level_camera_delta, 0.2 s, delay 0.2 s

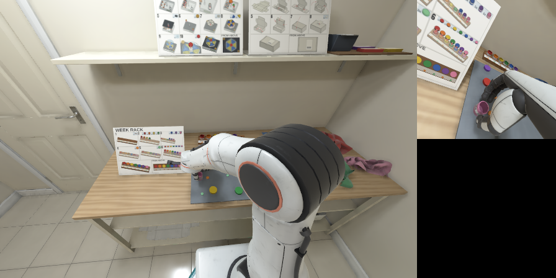R -55 677 514, 0 100 0, 24 -1 97, 46, tips 21 33 177, 33 100 178, 9 100 178, -14 57 94, -31 55 85. Base. Camera 736, 0 63 78, 100 0 0

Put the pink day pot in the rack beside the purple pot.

R500513500500500500483t500507500i500492500m500491500r500500499l500500500
